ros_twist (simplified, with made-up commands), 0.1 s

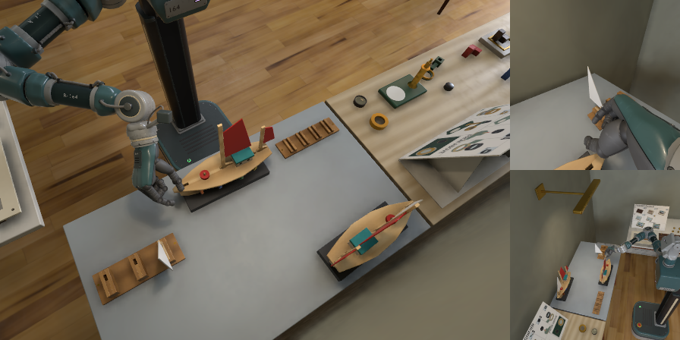R 562 -276 140, 52 32 -79, 54 -84 2, 14, tips 15 26 125, 15 67 125, 7 43 74, -10 40 66, -21 39 60. Base. Camera 874 -294 825, -34 29 -89, 55 83 6

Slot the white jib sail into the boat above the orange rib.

twist: {linear: {x: 0.045, y: -0.151, z: -0.064}, angular: {x: -0.04, y: 0.02, z: -1.08}}
gripper: {position: 0.014}
thumb: {thumb_x: 0.000, thumb_y: 0.000, thumb_z: 0.000}
index: {index_x: 0.000, index_y: 0.000, index_z: 0.000}
middle: {middle_x: 0.000, middle_y: 0.000, middle_z: 0.000}
ring: {ring_x: 0.000, ring_y: 0.000, ring_z: 0.000}
little: {little_x: 0.000, little_y: 0.000, little_z: 0.000}
cmd_vel: {linear: {x: 0.000, y: 0.000}, angular: {z: 0.00}}
